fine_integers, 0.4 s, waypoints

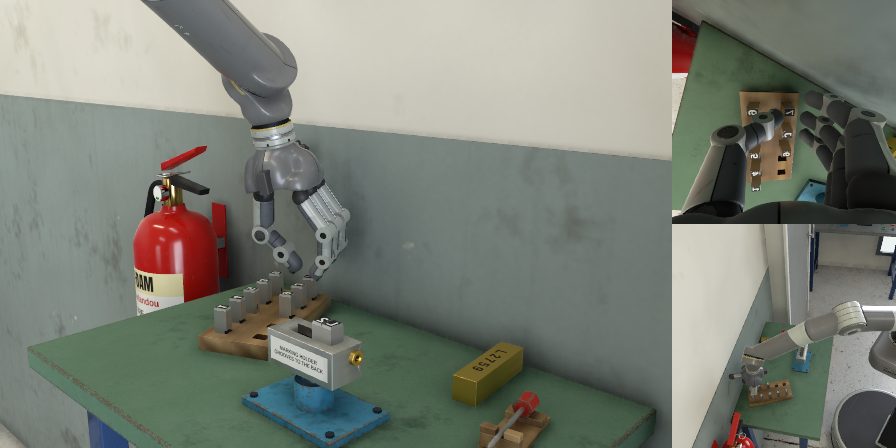R 563 511 83, 20 1 -98, 73 -67 15, 22, tips 0 -13 176, 30 34 178, 0 33 178, -30 34 178. Camera 244 -449 377, 35 91 -23, 93 -37 0
56329,51097,8277,27862,12435,2926,2197,0,-1275,17590,3034,3442,17785,0,3252,17814,-3034,3443,17785

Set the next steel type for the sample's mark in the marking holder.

56417,51002,5594,27864,12433,2916,2247,0,-1262,17595,3034,3519,17836,0,3268,17812,-3034,3520,17836
